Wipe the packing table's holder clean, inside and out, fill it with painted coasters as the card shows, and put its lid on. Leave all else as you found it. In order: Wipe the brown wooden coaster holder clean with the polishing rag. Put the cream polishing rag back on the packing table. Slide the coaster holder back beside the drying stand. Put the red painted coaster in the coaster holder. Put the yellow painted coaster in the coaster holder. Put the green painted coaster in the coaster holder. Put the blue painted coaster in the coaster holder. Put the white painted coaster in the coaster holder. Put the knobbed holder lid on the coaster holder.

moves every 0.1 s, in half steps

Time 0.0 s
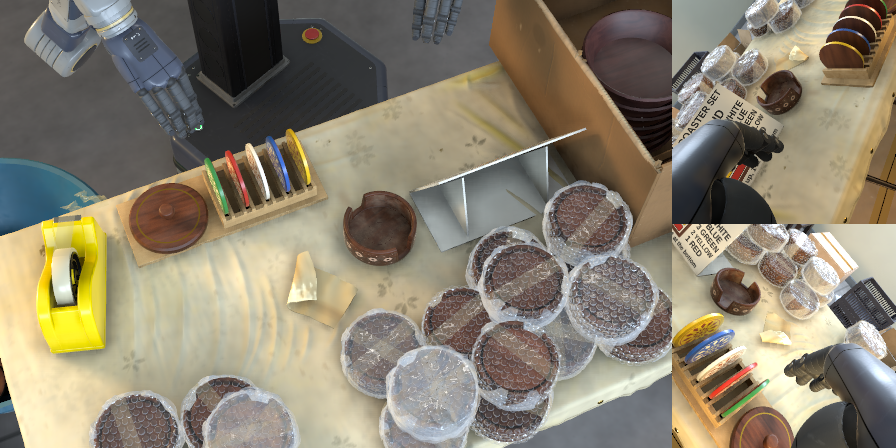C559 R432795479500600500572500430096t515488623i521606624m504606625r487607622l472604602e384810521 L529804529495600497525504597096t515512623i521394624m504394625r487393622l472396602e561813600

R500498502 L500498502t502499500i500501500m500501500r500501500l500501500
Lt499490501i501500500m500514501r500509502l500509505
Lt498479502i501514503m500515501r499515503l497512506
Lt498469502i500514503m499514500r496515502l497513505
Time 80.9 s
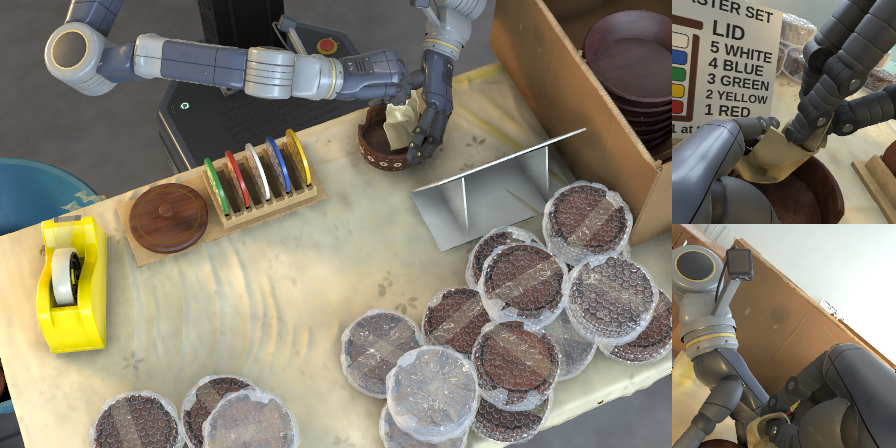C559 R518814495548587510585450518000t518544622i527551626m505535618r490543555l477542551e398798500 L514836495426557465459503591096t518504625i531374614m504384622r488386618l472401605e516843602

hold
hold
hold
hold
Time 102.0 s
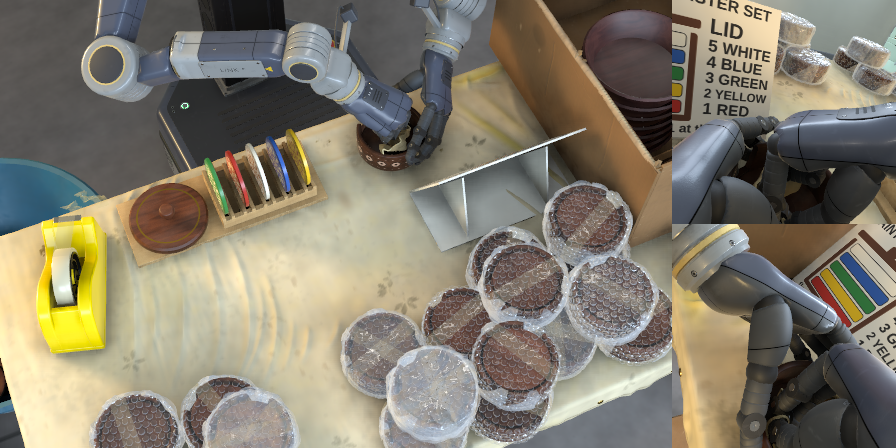C559 R514840499508598518594499465000t517544622i525551626m505536619r490543555l478542551e409808503 L514836495426557465459502591096t517504625i531374613m505384622r488387619l472401605e517843602

R500484500484510503500t498490502i500506501m503521507r500498504l501498504
R496478496482512500500t498474503i500523501m503535507r500498507l501498506e499484492
R495478489482514498500t498472503i499523500m501538507r500498508l501498507e495486493
R495478486482516496500t496471501i499520498m499529502e494494497
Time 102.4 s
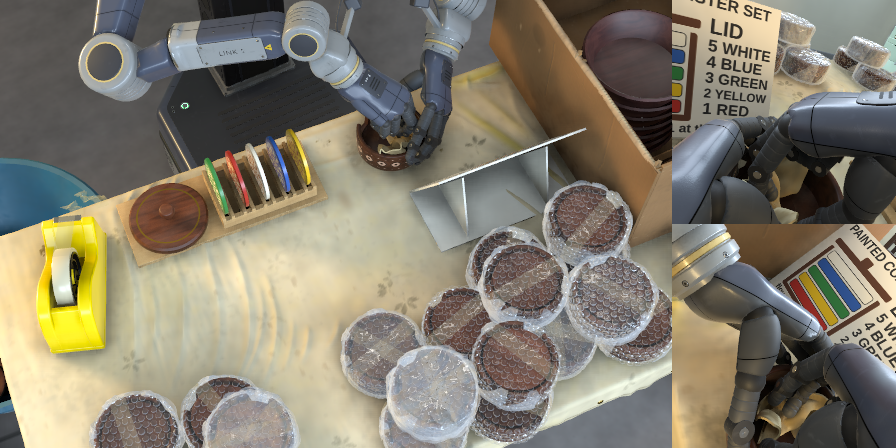C559 R513836497509600504590494457033t515523625i525572627m507570626r490541564l479539558e409805502 L514836495426557465459502591096t517504625i531373613m505384622r488387619l472401605e517843602

R497482490484514495500t499482499i499512498m499515499r500499503e498498500
R497486490486512497500t500485499i499506499m500511500l500500501
R499490490488510499500t501488499m500511500r500500501
Rt501497500m500509500
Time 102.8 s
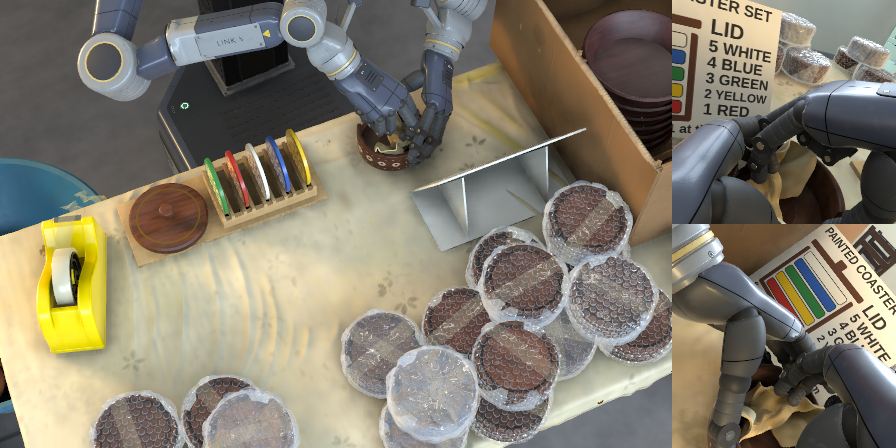C559 R513834494511599494586488451058t515507623i524580625m507579625r490540566l479539559e408805502 L514836495426557465459502591096t517505625i531372612m504385623r487387619l472402605e517843602

R502498498498502500500t500504501
Rt500506501
Rt500505501
R502498498t500504500i500496500m500499501
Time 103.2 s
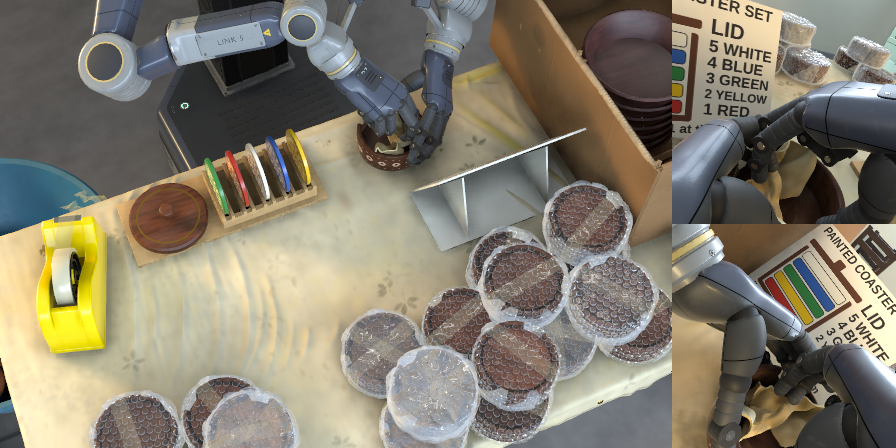C559 R513834494511599493586488450053t515512624i524580625m507580625r490540566l479539559e408805502 L514836495425557466459502591096t517505625i531371611m504385623r487387619l472402605e517843602

R502506498498494500500t500505500i500495500m500497501
R502514498496488498500t500505500i500495500m500496500
R500520496496486498500t500505500i500495500m500495500
R502522496498482498500t500504500i500495500m500495500
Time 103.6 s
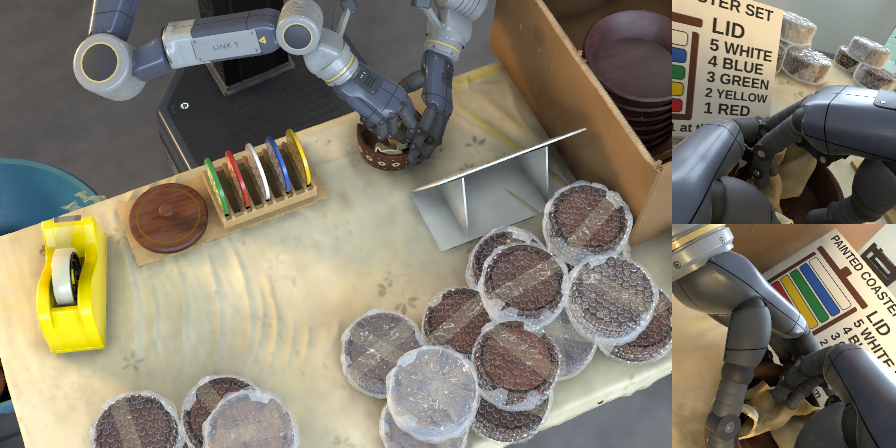C559 R513836493514599491589484458041t515518624i524573625m506574625r490540566l479539559e406806503 L514836495425557465459502591096t517505625i528373613m506384623r488387619l472402605e517843602

R504522496498480500500t500504500i500495500m500495500
R504522496498482502500t500504500i500495500m500495500
R504518496498482504500t500504500i500495500m500495500
R504510496498484504500t500504500i500495500m500495500
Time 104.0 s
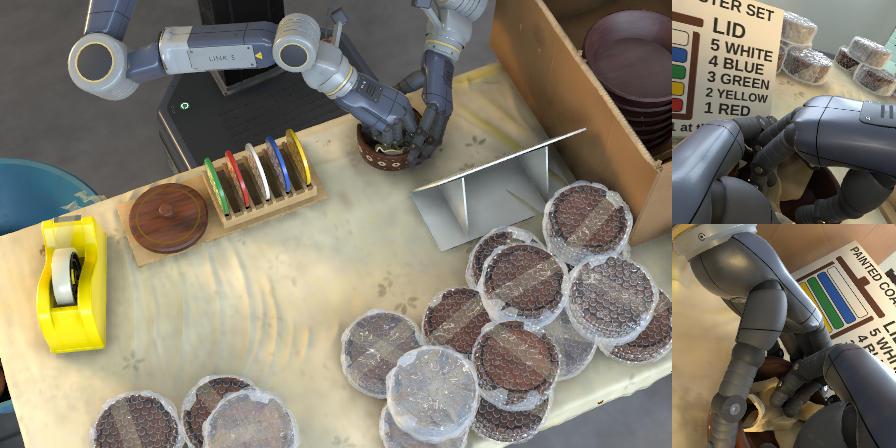C559 R514839492515598490594482471028t515523624i524567626m506566625r490540566l479539559e404806503 L514836495425557465459502591096t518505625i530372612m505385623r487387619l472402605e517843602

R502504496500488502500t500505500i500495500m500495500
R502502496500490502500t500505500i500495500m500495500
R500502496500490502500t500505500i500494500m500495500
R500504498500492502500t499505500i500494500m500495500
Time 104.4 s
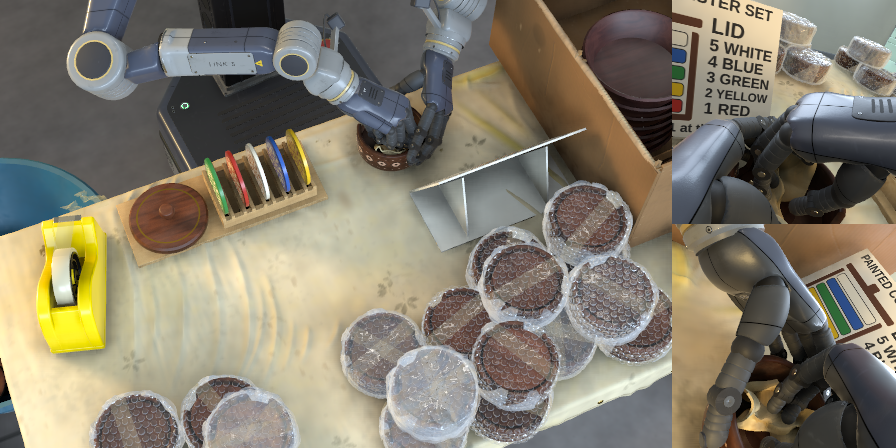C559 R514840491515598491596483478016t516528625i524560626m506559625r490540566l479539559e404804502 L514836495426557465459502591096t517505625i531373613m505384623r487387619l472402605e517843602

R500502500500496500500t499505500i500494500m500495500
R500502502500498500500t499505500i500494500m500495500
Rt500505500i500494500m500495500
Rt500505500i500494499m500495500
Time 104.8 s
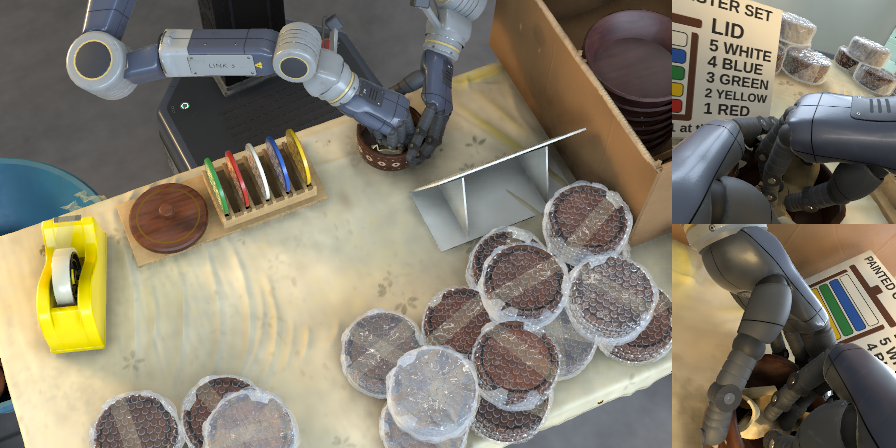C559 R514840491515599491596484479004t515534625i524553626m506553626r490540566l479539559e404804502 L514836495426557465459502591096t517505625i531374613m505384623r487387619l472402605e517843602

Rt500506500i500493499m500495500
Rt500506500m500495500
Rt500506499m500495499
Rt500508499m500496499
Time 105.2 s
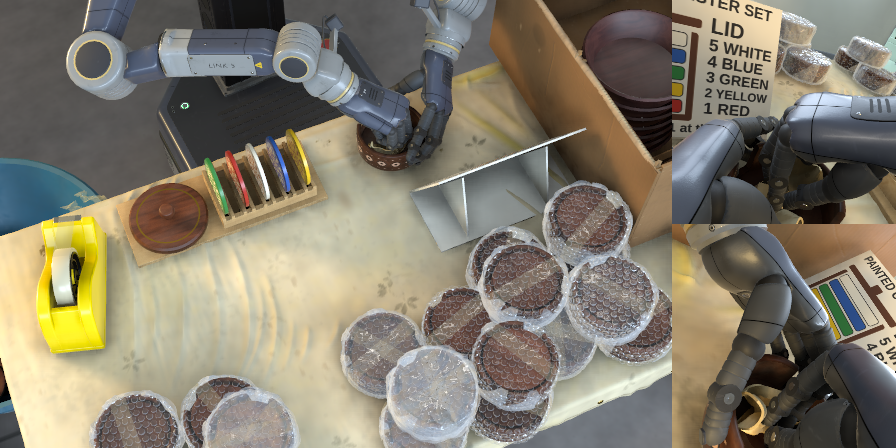C559 R514840491515599491596484479000t515537625i525548625m507550627r490540566l479539559e404804502 L514836495426557465459502591096t517505625i531374613m505384623r487387619l472402605e517843602

Rt501510497i498498499m499495497
Rt502523491i496492497m498489494r500500498l500500498
Rt504534483i495486493m497483489r500500497
Rt505532483i495484492m499485491r500500497l501500497
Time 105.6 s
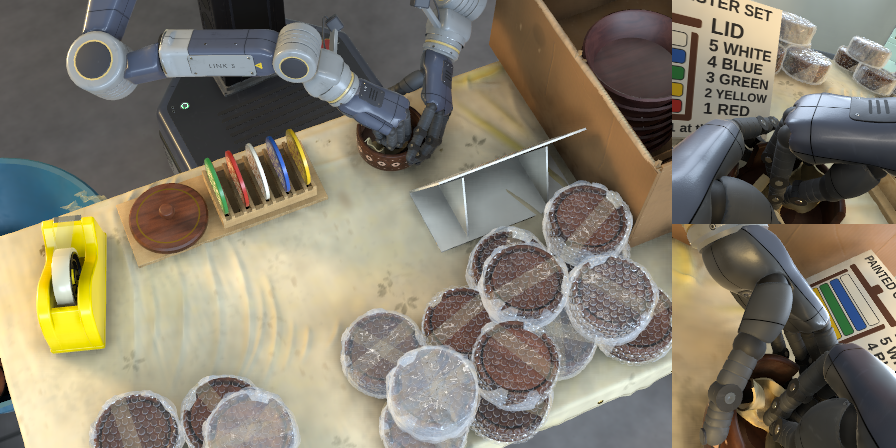C559 R514840491515599491596484479000t515546623i523549625m505545624r490540564l479539558e404804502 L514836495426557465459502591096t517505625i531374613m505384623r487387619l472402605e516843602

Rt505529484r500500497
Rr500500497l501501498
Rr500500497l500500498
Rr500500497l500500498
Rl500500498
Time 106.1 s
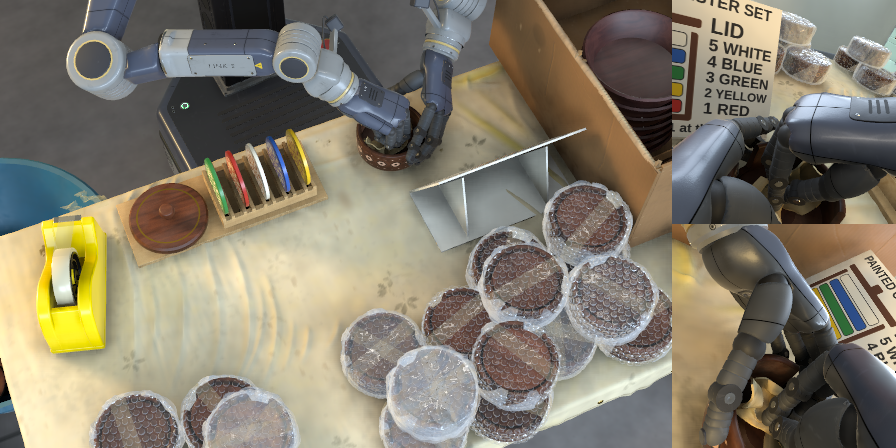C559 R514840491515599491596484479000t516547623i525548625m506545624r490540559l479540554e404804502 L514836495426557465459502591096t517505625i531374613m505384623r487387619l472402605e516843602

R500500502500502502500r500501497l500501498
R499500510505512509500l500501498e515490491
R498500518513522515500e527486488
R498500522513528515500r499501499l500501499e531488491
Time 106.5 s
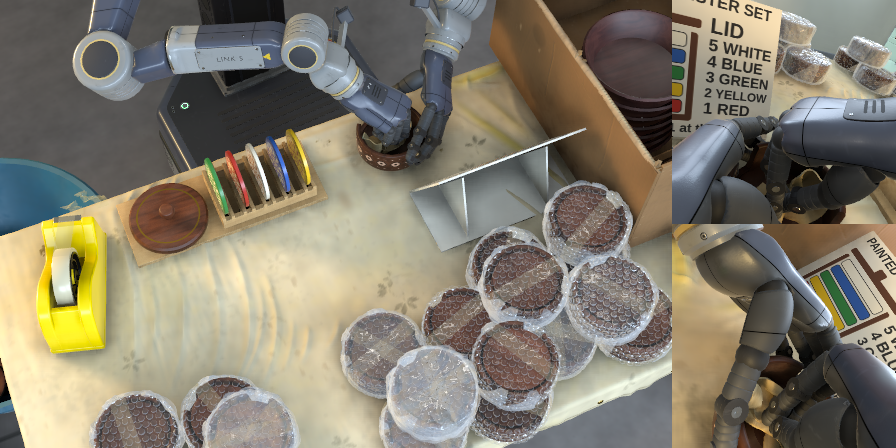C559 R514840494507600496594492468000t516547623i525548625m506545624r490541557l479541552e407803501 L514836495426557465459502591096t517505625i531374613m505385623r487387619l472402605e517843602

R496498518509526513500
R495498512505516509500r499501499l500501499
Rr500502499
R500500502
Rr500501500
